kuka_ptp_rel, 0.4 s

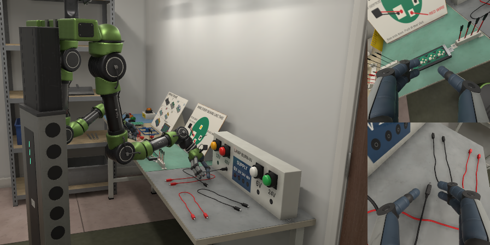R joints -3 3 96 -35 -70 156, 516 -363 47, -15 -75 -64, -94 -9 33, 35, tips 0 -27 145, 12 26 147, -12 26 146. L joints 17 -13 127 49 -111 27, 461 179 130, 69 -32 -65, -63 -70 -32, 35, tips 0 27 146, 12 -26 146, -12 -26 146. Torso joints 606. Base. Camera -643 -1603 692, 62 75 -22, 78 -63 3

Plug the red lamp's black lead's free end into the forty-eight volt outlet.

R: PTP_REL {A1 0.22, A2 -0.20, A3 -0.21, A4 0.01, A5 0.46, A6 0.07}
R: GRIP(29.6)
R: SET_thumb({thumb_x 0.0, thumb_y 4.6, thumb_z -0.3})
R: SET_index({index_x 0.0, index_y -5.1, index_z 0.0})
R: SET_middle({middle_x 0.0, middle_y -4.6, middle_z -0.6})
L: GRIP(35.4)
